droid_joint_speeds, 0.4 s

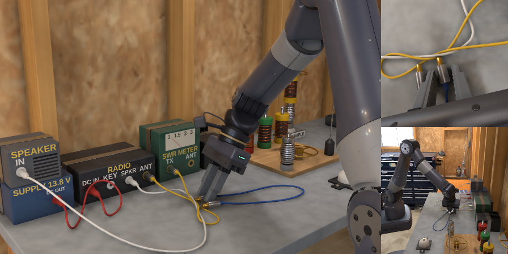R joints 38 33 96 34 58 -115, 447 -171 875, 26 39 -88, 83 -55 1, 25. Torso joints 434. Camera 42 581 1256, 49 -83 -26, -86 -51 0

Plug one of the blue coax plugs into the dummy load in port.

[0.00, 0.00, 0.00, 0.00, 0.00, 0.00, 1.00, 0.000]
